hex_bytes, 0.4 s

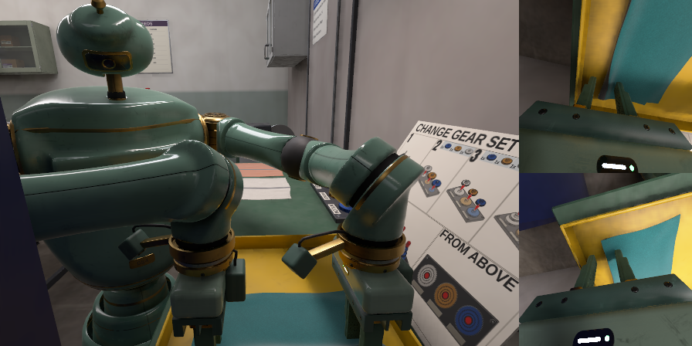R -64 293 273, 0 100 0, -3 0 100, 34. L 120 294 279, 1 100 1, -3 -1 100, 34. Base. Camera 322, 0 26 97, 100 1 0

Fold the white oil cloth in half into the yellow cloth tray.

7FF8806088008008008B07FC8896058078128008B0800800800
